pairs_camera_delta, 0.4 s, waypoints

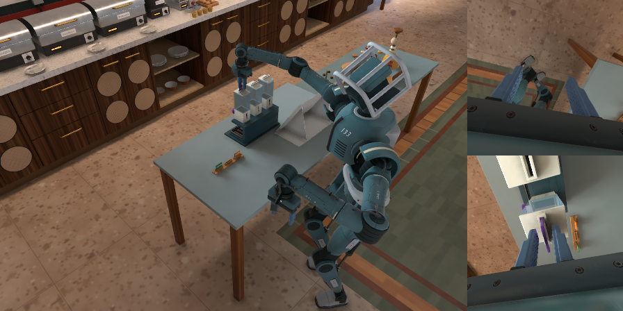R 46 -380 1968, 3 75 66, 70 45 -55, 22. L 180 223 1322, 3 75 66, -73 -43 53, 67. Base. Camera 1362, -2 -75 -66

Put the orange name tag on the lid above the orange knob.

R: position x=+0 y=-2 z=-2 grip=+3 | base forward=+0 left=+0 turn_left=+0.0
